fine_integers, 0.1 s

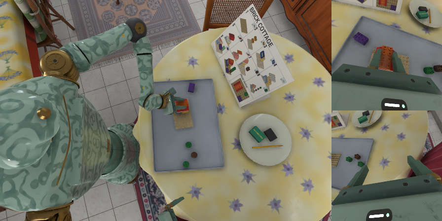R 465 -296 164, 72 26 -64, 34 -94 0, 110. L 494 192 93, 78 7 -62, 11 -99 2, 31. Base. Camera 384 -83 1039, 2 25 -97, 100 -6 1
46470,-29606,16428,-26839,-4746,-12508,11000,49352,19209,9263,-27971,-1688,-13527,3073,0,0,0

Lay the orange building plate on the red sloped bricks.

46465,-29573,16484,-26834,-4747,-12516,11000,49331,19148,9713,-27904,-1662,-13617,140,-2,-2,4
